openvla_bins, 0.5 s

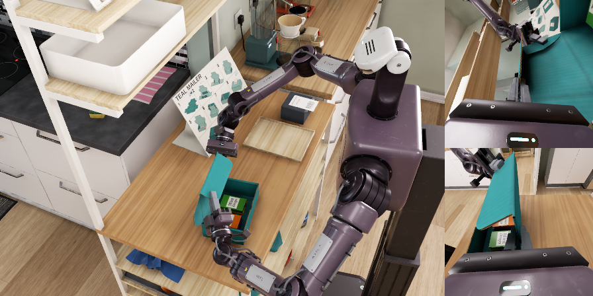R -19 94 1679, -20 96 -19, -96 -15 24, 8. L -33 158 1522, -22 -84 50, -43 54 72, 2. Base. Camera 1374, -5 -71 -70

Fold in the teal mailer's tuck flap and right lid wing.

128 128 128 128 127 128 0 131 121 119 109 173 81 78 128 128 128
